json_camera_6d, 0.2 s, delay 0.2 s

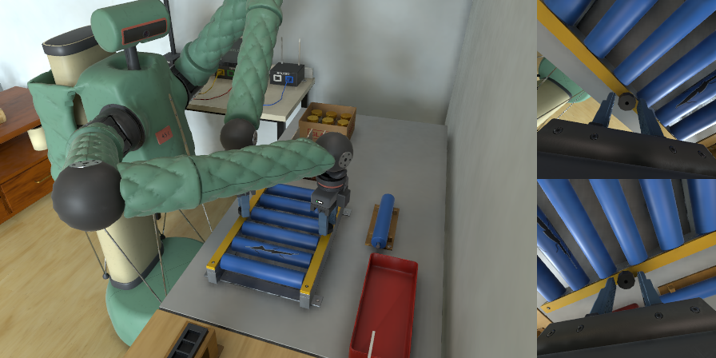R 147 113 1043, 2 83 56, 53 -48 70, 39. L -65 74 1111, 2 83 55, 25 53 -81, 39. Base. Camera 760, -3 -83 -55
{"right": {"position": [0.147, 0.113, 1.043], "rotation": [-0.849, -0.280, 0.448, 0.528, -0.484, 0.698], "gripper": 0.039}, "left": {"position": [-0.065, 0.074, 1.111], "rotation": [0.968, -0.158, 0.196, 0.250, 0.530, -0.810], "gripper": 0.039}, "base": [0.000, 0.000, 0.000]}

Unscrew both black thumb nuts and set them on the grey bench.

{"right": {"position": [0.146, 0.113, 1.042], "rotation": [-0.085, -0.556, 0.827, 0.996, -0.070, 0.055], "gripper": 0.039}, "left": {"position": [-0.066, 0.076, 1.111], "rotation": [0.780, 0.333, -0.529, -0.625, 0.445, -0.641], "gripper": 0.039}, "base": [0.000, 0.000, 0.000]}
